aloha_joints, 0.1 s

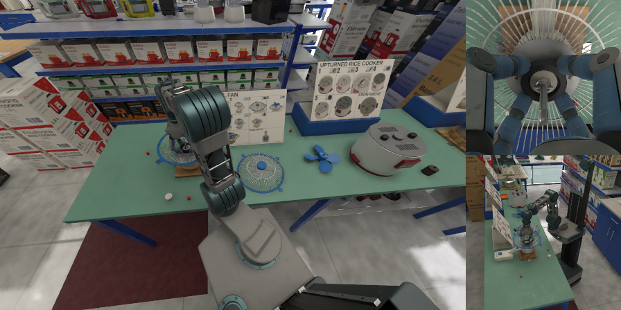R joints -18 12 4 110 -1 66 164, 546 91 1006, 0 0 -100, -92 -38 0, 49, tips 0 -34 157, 34 0 157, 0 34 157, -34 0 157. Torso joints 584. Base. Head -28 51. Camera 7 128 1550, 56 -30 -78, -47 -88 0
[-0.319, 0.208, 0.077, 1.923, -0.010, 1.144, 2.870, 0.30, 0.000, -0.034, 0.157, 0.034, 0.000, 0.157, 0.000, 0.034, 0.157, -0.034, 0.000, 0.157, 0.584, 0.000, 0.000, 0.000, -0.490, 0.889]

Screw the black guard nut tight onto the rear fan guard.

[-0.336, 0.233, 0.080, 1.922, -0.010, 1.141, 2.969, 0.21, 0.000, -0.021, 0.152, 0.012, 0.000, 0.147, 0.002, 0.011, 0.147, -0.011, 0.000, 0.148, 0.583, 0.000, 0.000, 0.000, -0.488, 0.889]
